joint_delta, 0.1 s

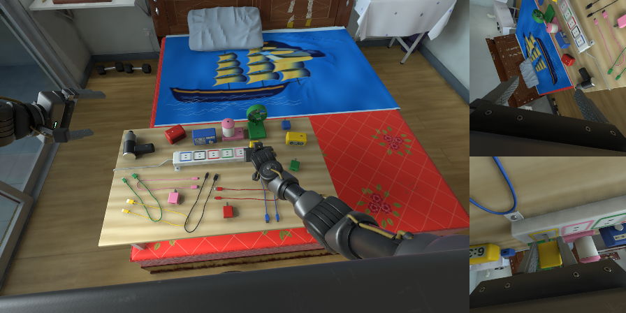R joints 26 0 -34 48 13 -29 26, 671 -143 814, 73 0 -68, 0 100 0, 37. L joints 70 71 -80 117 -33 -14 -16, 573 328 1173, 66 -43 -62, -35 55 -76, 110. Torso joints 930. Base. Head -5 57. Camera 120 -6 1613, 55 -5 -84, -9 -100 0

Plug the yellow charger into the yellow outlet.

R501499500495501504501489 L500500500500501500500500 B500500500
